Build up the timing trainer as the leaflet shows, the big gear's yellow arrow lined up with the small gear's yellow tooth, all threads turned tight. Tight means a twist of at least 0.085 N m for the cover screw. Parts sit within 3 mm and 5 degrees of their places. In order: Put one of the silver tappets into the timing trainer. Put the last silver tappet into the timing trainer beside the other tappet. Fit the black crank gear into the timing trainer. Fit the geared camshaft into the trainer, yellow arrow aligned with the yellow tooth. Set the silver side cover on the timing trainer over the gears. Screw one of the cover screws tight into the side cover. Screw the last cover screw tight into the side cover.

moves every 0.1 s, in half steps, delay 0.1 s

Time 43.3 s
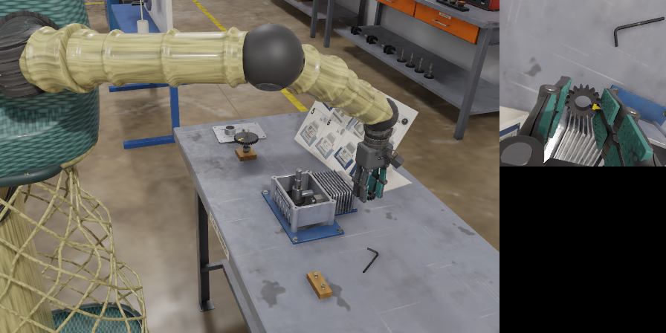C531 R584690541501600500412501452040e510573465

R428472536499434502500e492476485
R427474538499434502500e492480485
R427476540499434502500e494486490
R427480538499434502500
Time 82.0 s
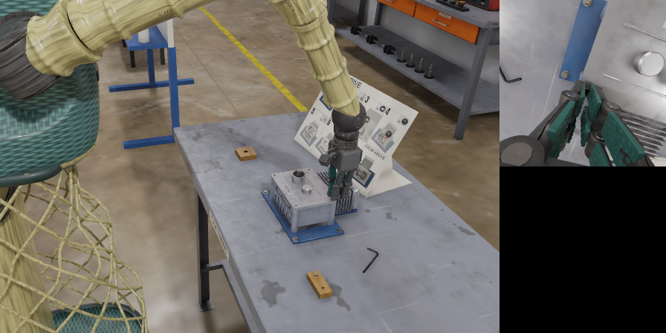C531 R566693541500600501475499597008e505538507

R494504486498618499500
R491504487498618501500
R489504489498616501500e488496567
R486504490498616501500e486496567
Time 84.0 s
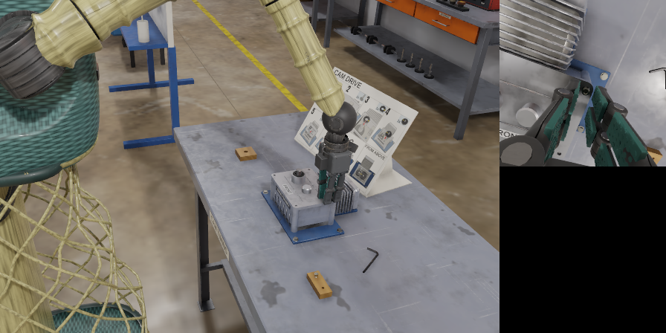C531 R560694539500600500538500407019e493538556

R499498502500496500500
R502498501500468500500
R505496497500436500500
R508498494500410500500
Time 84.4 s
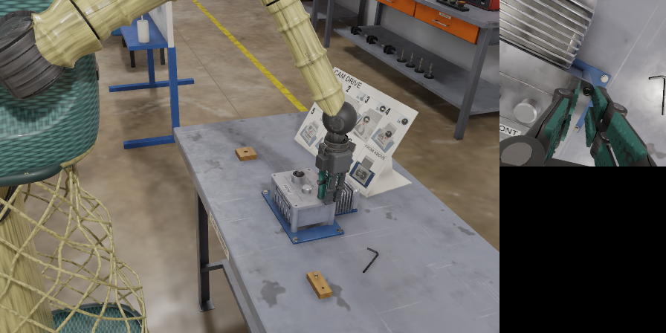C531 R560694539500600500552500415019e493538555

R510500493500392500500
R510500494500386500500
R511500497500386500500e521490423
R512500501499384502500
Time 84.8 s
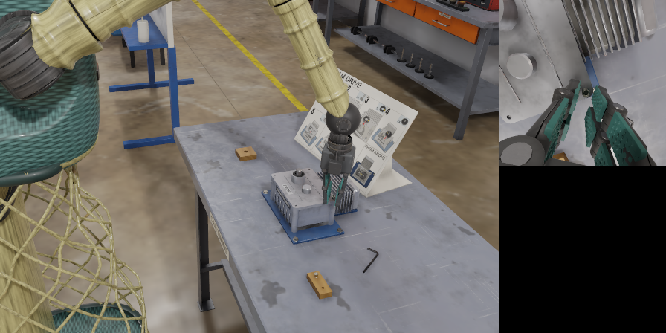C531 R562694537501600499598499478019e497535542

R513498504499384502500
R511498505502386501500
R509500507502386501500
R508500508500384500500
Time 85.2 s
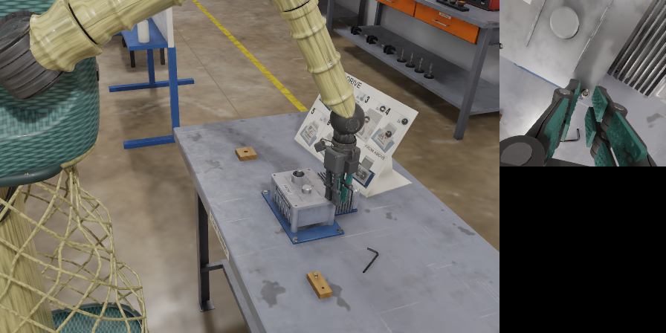C531 R565694538500600500579500561019e501535527

R507500512500386500500
R504500516499386502500e514512435
R500500515499386502500
R497500512500386500500
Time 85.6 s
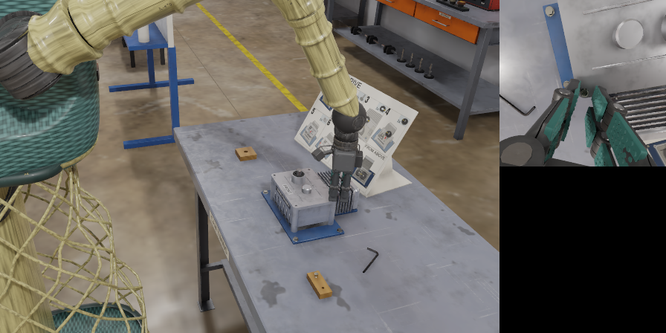C531 R566694540500600499505501600019e504536514

R495500511502386501500
R493500510502386501500
R491500510500386500500
R490500507500386500500
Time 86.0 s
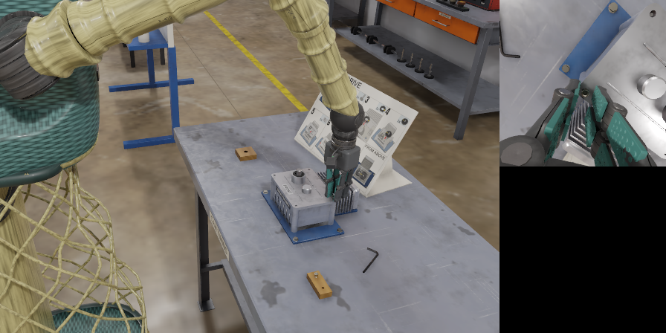C531 R565694543500600500427500568019e506540501

R488500505500386500500e506526433
R487500503500386500500
R485500500500386500500
R486500498499384502500
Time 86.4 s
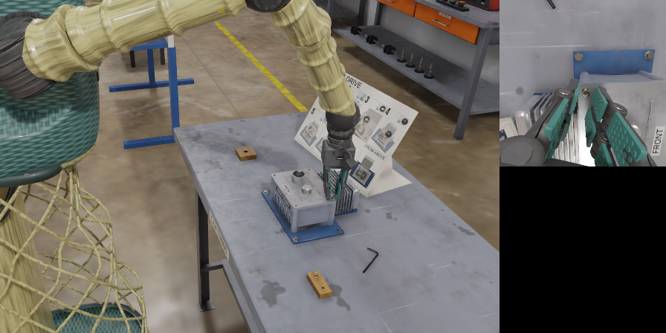C531 R563694543500600499400500500019e507545488

R488500497499386502500e502532440
R490500493500388500500e501534438
R493500490500390500500
R493500488500392500500
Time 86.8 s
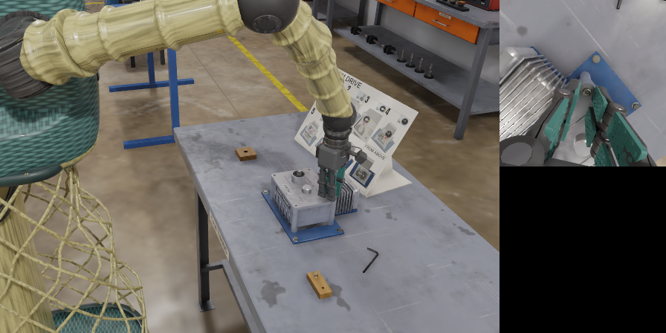C531 R560694542500600499444500417019e508551476

R496500491500396500500
R498498491499396502500e497530458
R501500490499396502500e495554436
R503502488500400500500e493578421
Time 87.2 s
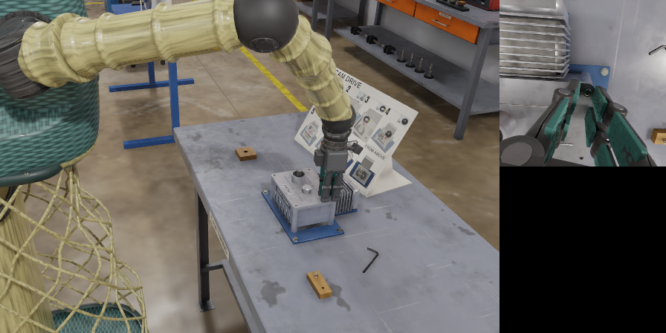C531 R559694540500600499509499400019e507557467

R505502489500414500500e493562442
R504500493500438500500e495528472
R502498501500470500500
R499498504
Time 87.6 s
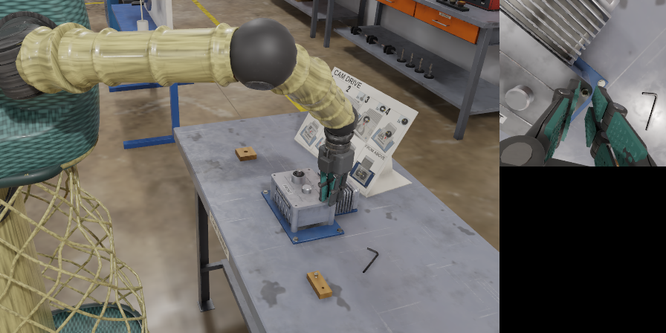C531 R560694538500600500569500427019e506568455

hold
hold
hold
hold
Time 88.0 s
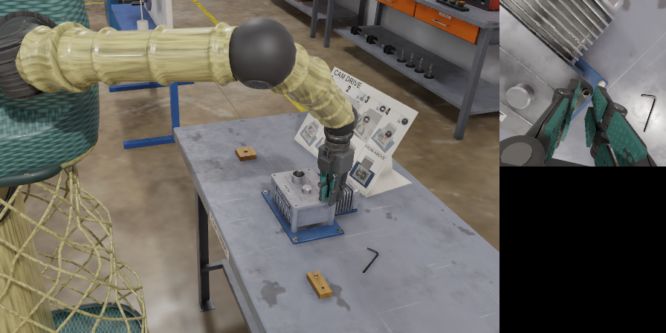C531 R560694538500600500569500428019e506568455

hold
hold
R500500500
hold
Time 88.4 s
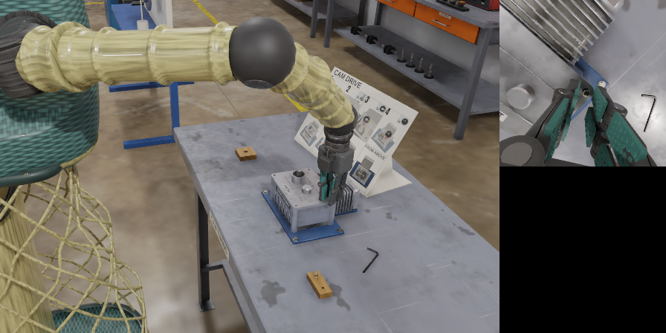C531 R560694538500600500569499428019e506568455

hold
R498500501500500500481
hold
hold
